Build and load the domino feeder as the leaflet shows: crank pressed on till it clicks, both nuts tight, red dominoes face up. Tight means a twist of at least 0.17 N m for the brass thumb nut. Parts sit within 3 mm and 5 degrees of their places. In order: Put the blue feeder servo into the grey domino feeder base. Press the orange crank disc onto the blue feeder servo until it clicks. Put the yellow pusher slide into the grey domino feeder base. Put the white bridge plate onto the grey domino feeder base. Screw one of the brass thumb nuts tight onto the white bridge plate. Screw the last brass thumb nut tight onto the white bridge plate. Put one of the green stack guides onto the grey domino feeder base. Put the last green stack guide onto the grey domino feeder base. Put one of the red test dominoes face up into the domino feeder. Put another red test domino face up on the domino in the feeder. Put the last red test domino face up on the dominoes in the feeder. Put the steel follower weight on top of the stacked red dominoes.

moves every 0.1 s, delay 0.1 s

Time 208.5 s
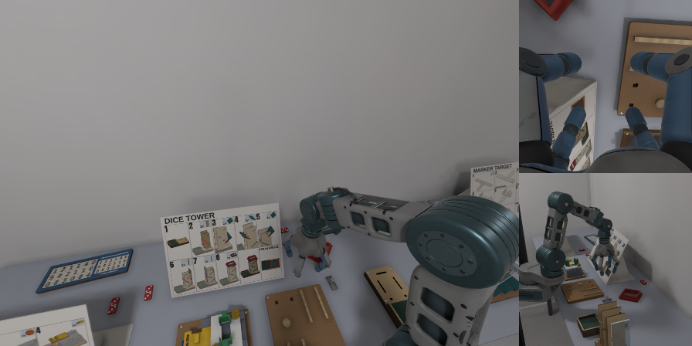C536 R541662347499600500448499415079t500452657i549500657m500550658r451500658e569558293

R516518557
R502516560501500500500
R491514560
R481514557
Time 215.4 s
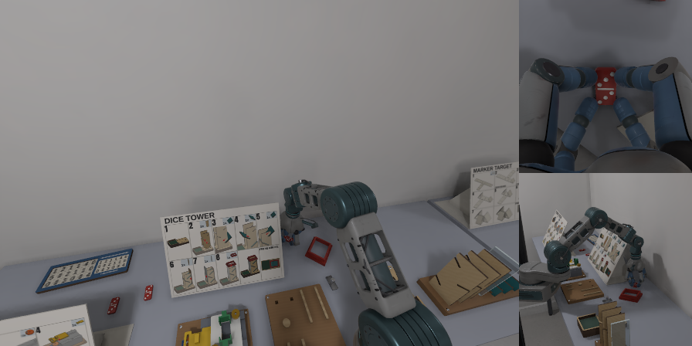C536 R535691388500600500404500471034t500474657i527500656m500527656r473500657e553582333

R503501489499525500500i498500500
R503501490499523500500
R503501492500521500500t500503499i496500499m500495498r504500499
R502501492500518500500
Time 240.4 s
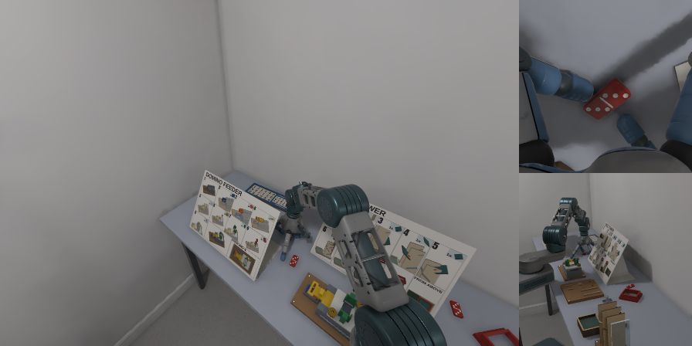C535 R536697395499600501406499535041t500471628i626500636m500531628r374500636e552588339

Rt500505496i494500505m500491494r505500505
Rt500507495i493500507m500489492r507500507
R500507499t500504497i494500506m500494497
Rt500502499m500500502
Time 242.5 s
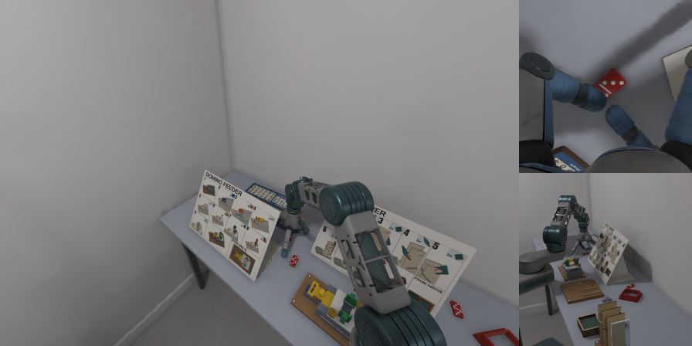C536 R536690394500600500406500534004t500489628i624500638m500512628r376500638e553584336

R500502500t500485500m500514500
R500505500t500487499
R500507500499500500500t500492500
R500509500t500497500
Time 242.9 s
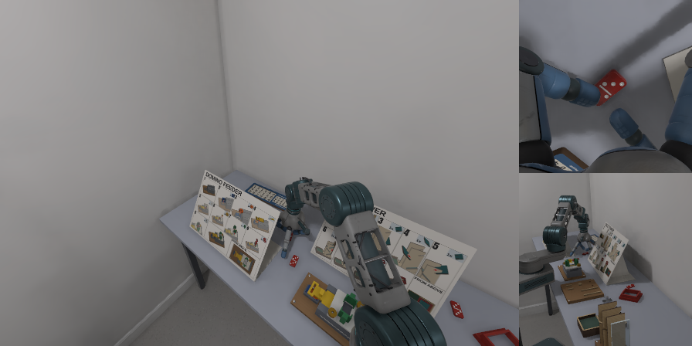C536 R536691394500600500406500534025t500478627i624500638m500522628r376500638e552585337

R500511500
R500511500
R500509500
R500508500
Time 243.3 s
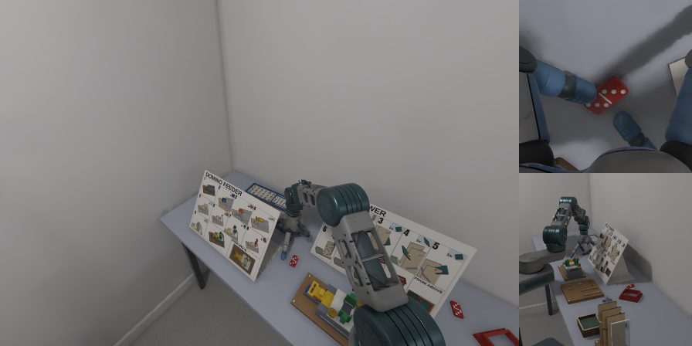C536 R536696394500600499406500534031t500475628i624500638m500525628r376500638e552587338

R500508500
R500510500
hold
hold
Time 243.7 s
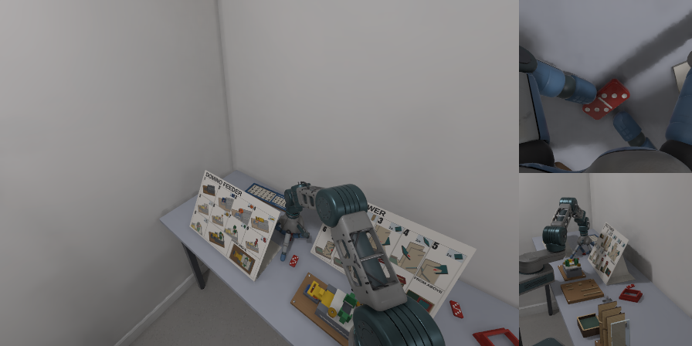C535 R536697395500600500406500534031t500475628i626500636m500525628r374500636e551589339

Rt500501500m500498500r503500503
Rt500505500m500495500
Rm500495500
Rt500505500m500495500
Rt500505500m500495500
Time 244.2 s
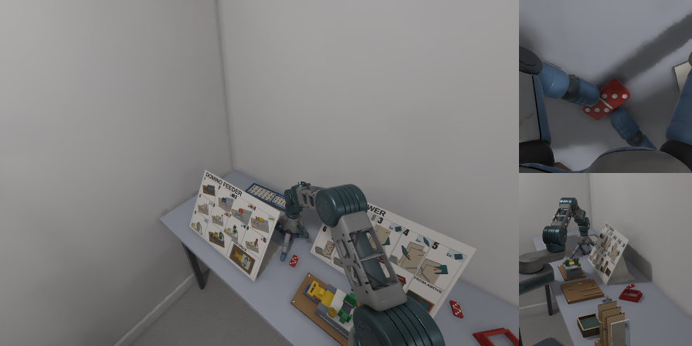C535 R536697395500600500406500534022t500479628i627500635m500521628r373500635e551589340

Rt500505500m500495500
Rt500501500m500497500
Rt500501499i497500503m500498498
Rt500501498i494500506m500497496r506500506
Ri493500507m500497497r507500507
Rt500502499m500497498
hold
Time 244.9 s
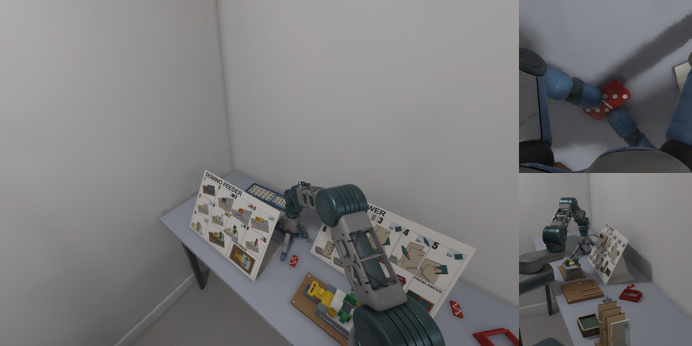C535 R536697395500600500406500534016t500482627i626500636m500517627r374500636e551589339

hold
R500503499
R500497499
R500493499t500502498i493500507m500496497r507500507
R501489499i493500506r507500507
R501486499i492500506r508500506
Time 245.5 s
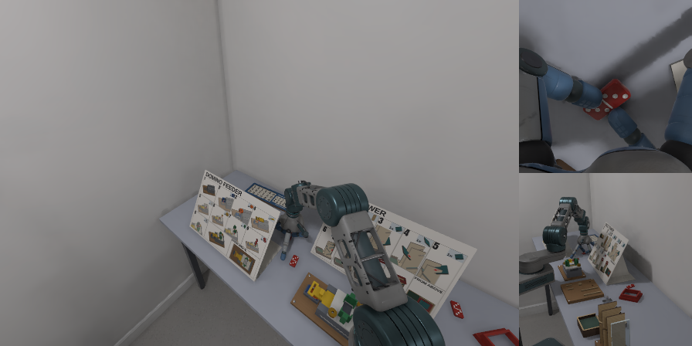C536 R536695394500600500406500534016t500482627i621500641m500517627r378500640e552587338

R500485500i493500505r508500506
R500490500i493500505r507500505
Ri493500505r507500505e502500498
Ri493500505r507500505
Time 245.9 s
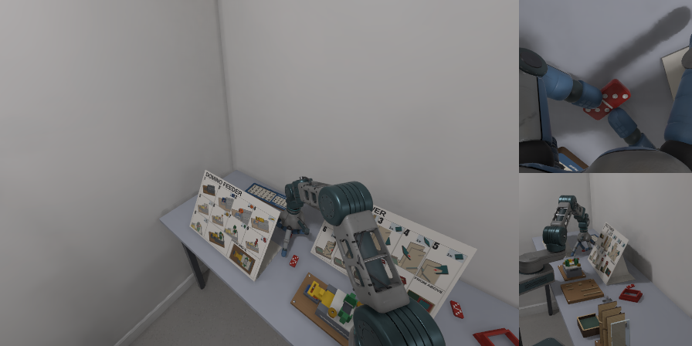C536 R536690394500600500406500534016t500482627i613500647m500517627r387500647e552584337

Ri493500504r507500504
R499498500
R500489499i496500502r501500501
R501478497i495500503r503500502
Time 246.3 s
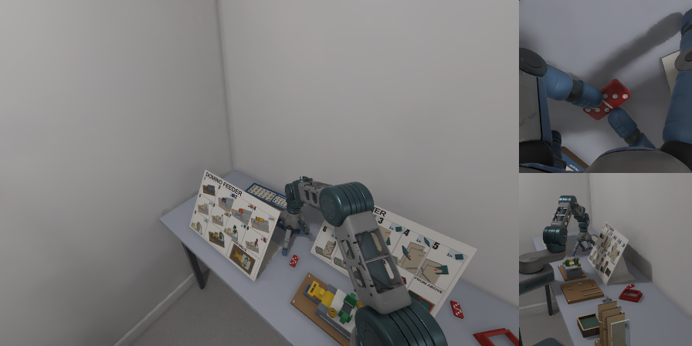C536 R536690394500600500406500534016t500482627i605500652m500517627r395500653e553585336

R502465490
R502457483i496500502r499500499
R503458473500502500500
R505464465499504500500r499500499
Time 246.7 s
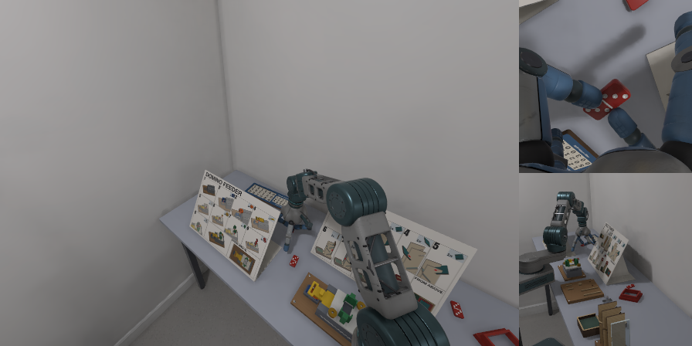C536 R537676390500600500406500534016t500482627i600500655m500517627r397500654e555576329

R507472458499506500500i499500500r502500501
R508479454499507500500
R510485451499507500500i499500500r504500502
R512489451499507500500
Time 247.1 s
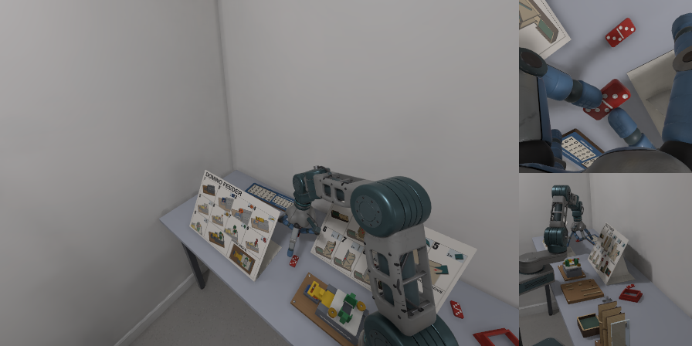C536 R539663373500600501409499542016t500482627i598500656m500517627r397500653e561564313

R515493451499508500500
R516495450499508500500r503500501
R518498450499508500500
R519500451498508500500
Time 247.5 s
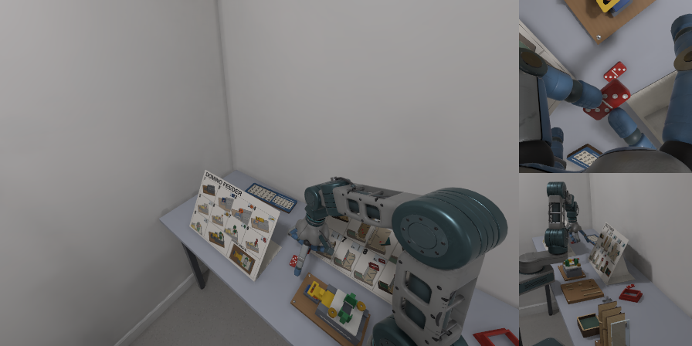C536 R545660352500600501414499552016t500482627i597500656m500517627r400500655e568556294

R521501452498507500500
R524501453499506500500
R528502454499504500500e527499459
R530504457e527500461
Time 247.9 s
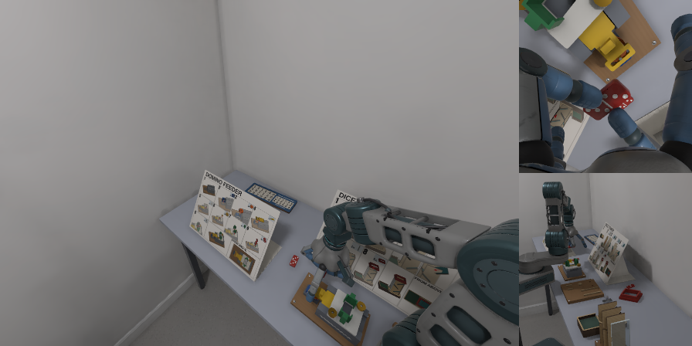C536 R554660331500600501420499560016t500482627i597500656m500517627r402500655e578554276

R530509461
R527514468
R518519480
R510519489499501500500
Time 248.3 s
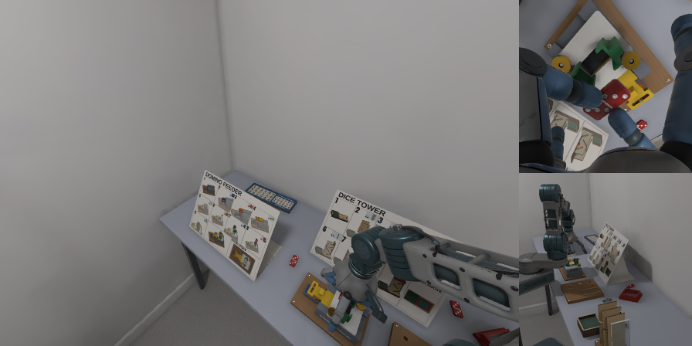C536 R566663315500600501421499561016t500482627i597500656m500517627r402500655e587554262

R504512496
R501504499
hold
R500500500
